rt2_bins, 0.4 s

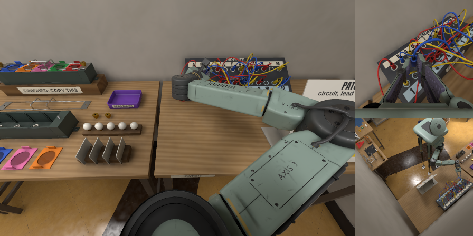R 818 -156 994, 82 -51 -24, -57 -74 -35, 15. Base. Head -2 47. Camera 236 -3 1312, 68 -2 -73, -3 -100 0

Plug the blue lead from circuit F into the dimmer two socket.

0 135 131 104 128 128 128 254 128 128 128 128 128
